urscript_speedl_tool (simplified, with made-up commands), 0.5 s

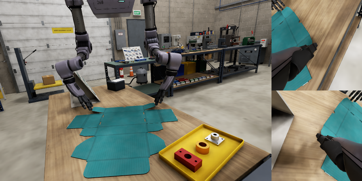R -387 320 825, -44 90 -1, 90 44 3, 27, tips 55 104 74, 30 143 97, 5 149 107, -20 145 97, -44 120 88. L 194 319 843, 45 90 1, 90 -45 3, 27, tips 55 -104 74, 30 -143 97, 5 -149 107, -20 -145 98, -44 -120 88. Base. Camera 378, -2 30 95, 100 7 0

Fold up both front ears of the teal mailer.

right: speedl(in_tool([0.000, -0.032, -0.050, 0.00, 0.00, 0.00]), a=5)
right: rq_move(171)
right: set_thumb([0.000, 0.000, 0.000])
right: set_index([0.000, 0.000, 0.000])
right: set_middle([0.000, 0.003, -0.004])
right: set_ring([0.000, 0.000, 0.000])
right: set_little([0.000, 0.000, 0.000])
left: speedl(in_tool([-0.001, 0.032, -0.050, 0.00, 0.00, 0.00]), a=5)
left: rq_move(171)
left: set_thumb([0.000, 0.000, 0.000])
left: set_index([0.000, 0.000, 0.000])
left: set_middle([0.000, -0.010, -0.013])
left: set_ring([0.000, 0.000, 0.000])
left: set_little([0.000, 0.000, 0.000])
set_base([0.000, 0.000, 0.000])
